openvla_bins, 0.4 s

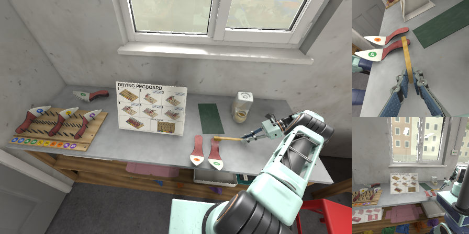R 402 132 847, -79 44 43, 10 -59 80, 13. Base. Head 6 49. Camera 762, 0 -66 -75

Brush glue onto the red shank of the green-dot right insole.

103 127 131 128 128 128 16 128 128 128 128 128
